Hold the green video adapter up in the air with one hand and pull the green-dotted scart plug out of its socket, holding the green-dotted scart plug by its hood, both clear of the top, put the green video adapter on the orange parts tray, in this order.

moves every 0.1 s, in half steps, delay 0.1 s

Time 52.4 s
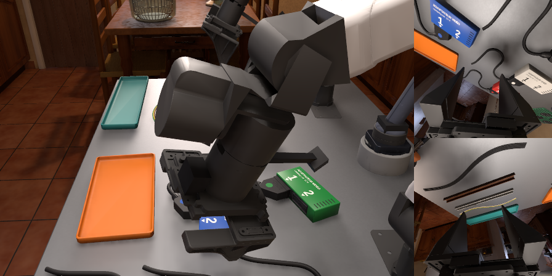C531 R508586493452588500495497400075 L503588340460590514535530411075

hold
L503500503500504500500
L510500508498508499500
L520500516495518497500
L531502526491528496500
L536502533488536494500
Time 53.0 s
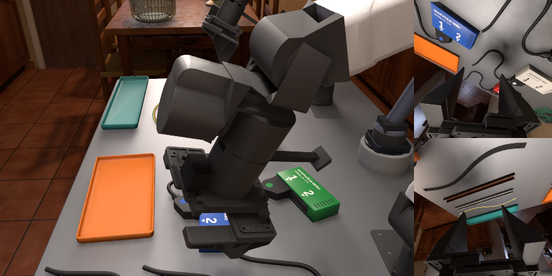C531 R508586493452588500495497400075 L504588341461591515531528409075

L541502536488540493500
L543504535488542493500
L547504534486542493500
L547504534487542495500
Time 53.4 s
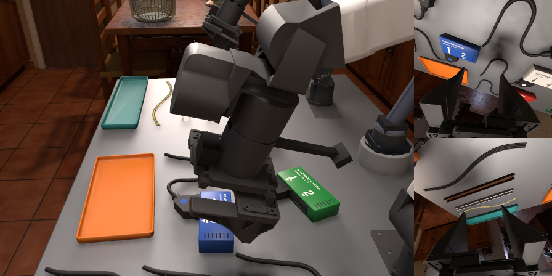C531 R508586493452588500495497400075 L511588348469593517508521403075

L545504535486542493500
L545504535486542493500
L545502533486542493500
L545502533488542493500
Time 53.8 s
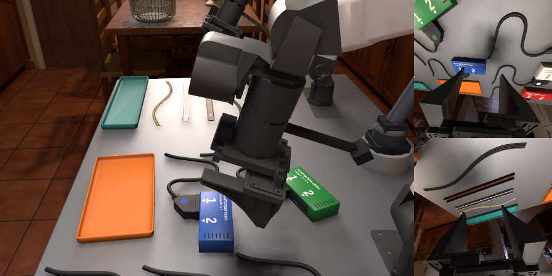C531 R508586493452588500495497400075 L519589355477596517483513402075

L545502535488544493500
L545502535486542493500
L545500533487542495500
L545500533487542495500
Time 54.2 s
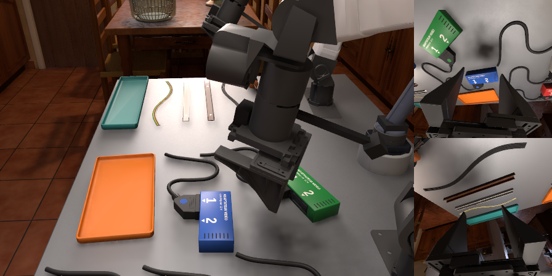C531 R508586493452588500495497400075 L527589362485598514457507410075

L543502533486544493500
L543504533486544493500
L542502531486542493500
L542506531487542495500
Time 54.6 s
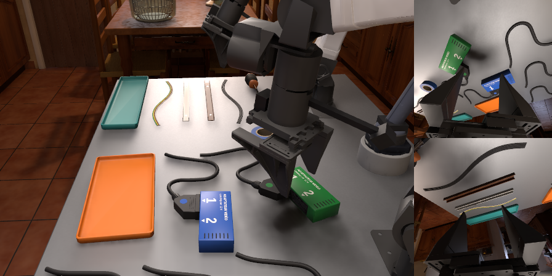C531 R508586493452588500495497400075 L536590368493599509434502424075

L542514529487542495500
L540526530488542494500
L539534528488540493500
L532534523488534494500
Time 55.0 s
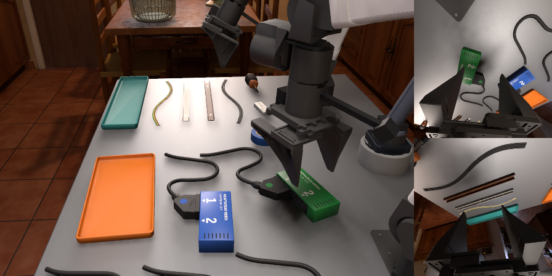C531 R508586493452588500495497400075 L543592375498600503417500444075

L522526517491526498500
L513518511496516499500
L505508505
hold
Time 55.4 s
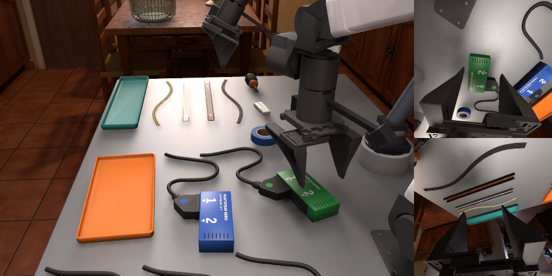C531 R508586493452588500495497400075 L548597378501600498409500459075

hold
R501498494500494502484 L502514501500500500500
R503496487501488504500 L505526503500498498500
R507490476503478505500 L509544502500494498500
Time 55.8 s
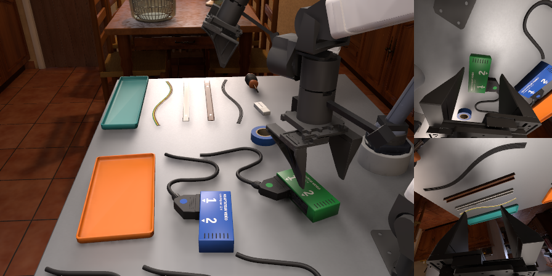C531 R508586493452588499496497400060 L549598379501600498408500460075

R508486465504468507500 L511556504500492498500
R509484461506462509500 L511560502500492498500
R513484460506458509500 L508554500
R515482458506458509500 L504542501
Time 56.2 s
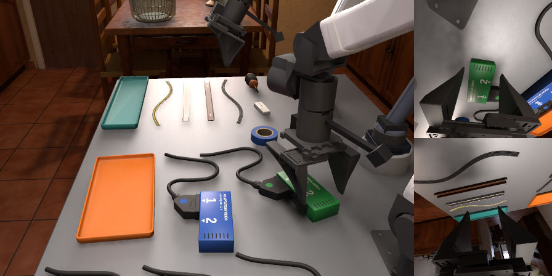C531 R510583487448585493513500401059 L551607379502600497410501456075

R517482457504458509500 L502530500500498500460
R517482457506458509500 L502516500500498500460
R519482457506458509500 L502506500500500500460
R517482457506458507500 L502504500500500498490
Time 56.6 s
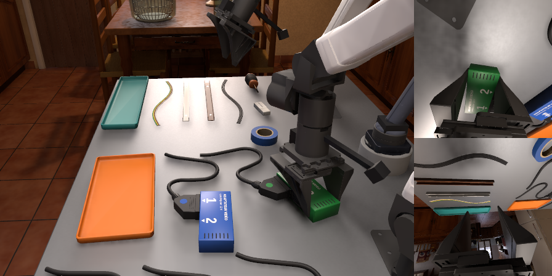C531 R512580479446582482539505408059 L551613379502600497410501455055

R517482457506456507500 L502504500500500498490
R517482457506456509500 L502504501500500500490
R517482457506458509500 L500500502
R517480457504458509500 L500490500
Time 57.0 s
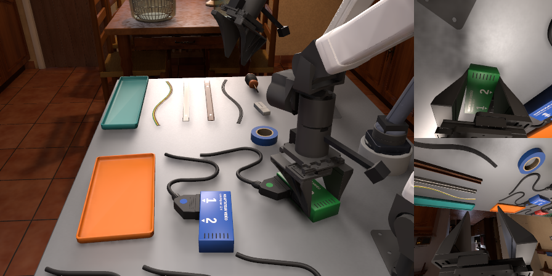C531 R515576472448580471562511422059 L551613379502600497410501455055

R517480457504456509500 L500476500500502500500
R517482459506456509500 L496448501497508507500
R517484459507456511500 L490424502495514513500
R517482457507456511500 L484414504492522520500
